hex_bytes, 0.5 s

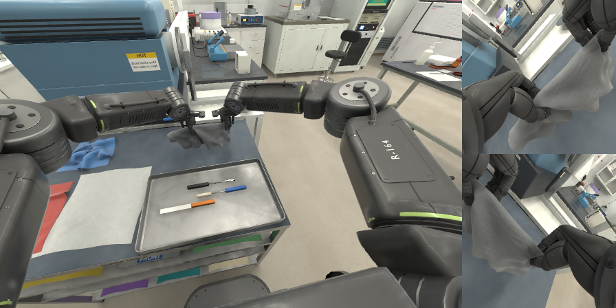R -25 399 547, 0 100 1, -36 -1 93, 1, tips 12 29 105, 18 43 106, 2 42 107, -11 38 102, -23 40 92. L -160 399 520, 0 100 1, 5 1 -100, 14, tips 12 -19 105, 18 -47 106, 3 -45 106, -10 -54 102, -23 -41 92. Base. Camera 506, 0 72 69, 100 0 0

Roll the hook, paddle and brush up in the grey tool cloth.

7AF9AB81E48E80A80CFFF8008008008008008008008008008008008008008008007C3655817B838037F7FFF800800800800800800800800800800800800800800800800800800
